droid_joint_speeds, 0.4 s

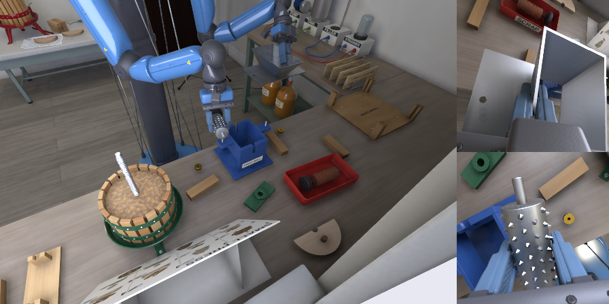R joints -28 14 100 -10 -106 -128, 505 -31 200, 20 -9 -98, -46 -89 -2, 46. L joints 42 0 123 45 -104 -27, 452 344 286, 59 -40 -70, -20 -92 35, 7. Torso joints 802. Base. Camera 965 -405 718, -50 46 -74, 66 75 2

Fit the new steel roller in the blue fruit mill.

[-0.14, 0.56, -0.96, 0.34, 0.09, -0.30, 0.62, 0.00, 0.00, 0.01, 0.00, 0.00, 0.00, 1.00, 0.000, 0.000, 0.000, 0.000]
